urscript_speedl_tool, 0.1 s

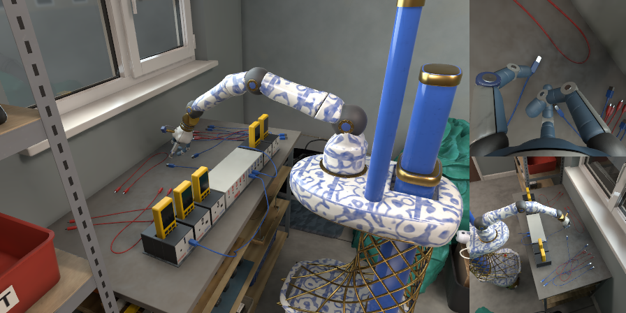R -299 675 1336, -47 87 17, 23 -7 97, 35, tips 0 -37 142, -18 -11 96, -16 9 147. Base. Camera 1501, -2 47 88, 100 4 0

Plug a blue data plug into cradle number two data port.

speedl(in_tool([0.000, 0.000, 0.000, 0.00, 0.00, 0.00]), a=5)
rq_move(191)
set_thumb([0.000, 0.000, 0.000])
set_index([0.000, 0.000, 0.000])
set_middle([0.000, 0.000, 0.000])
set_base([-0.104, 0.000, 0.00])
